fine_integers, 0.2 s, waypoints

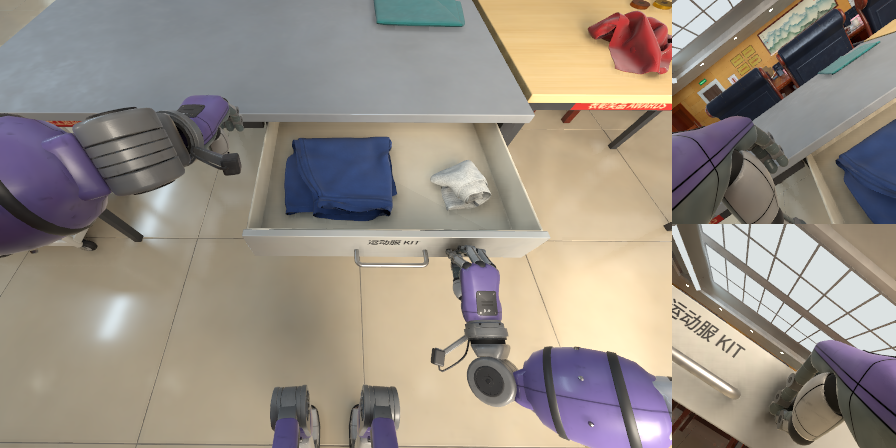R 397 -242 682, 85 -1 -53, 53 0 85, 0, tips 13 43 121, 23 50 126, 3 50 125, -12 51 122. L 534 180 852, 34 -1 -94, -94 0 -34, 61, tips 14 -9 124, 21 -84 126, 4 -85 125, -13 -85 121. Base. Head 0 60. Camera 179 0 1191, 50 0 -87, 0 -100 0
39676,-24239,68247,16131,15964,8803,0,1295,4350,12100,2262,5007,12564,343,5014,12518,-1235,5064,12186,53414,17977,85250,-20342,20376,-3610,6079,1445,-877,12413,2102,-8442,12567,381,-8470,12480,-1258,-8489,12139,0,0,0,-11,10493

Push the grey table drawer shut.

40857,-24348,68248,16130,15955,8803,47,1284,4281,12123,2243,5145,12586,342,4973,12533,-1236,4992,12191,53446,17974,85225,-20344,20379,-3606,6116,1367,-847,12378,2186,-8474,12522,378,-8476,12475,-1270,-8495,12126,9,16,2,-12,10468
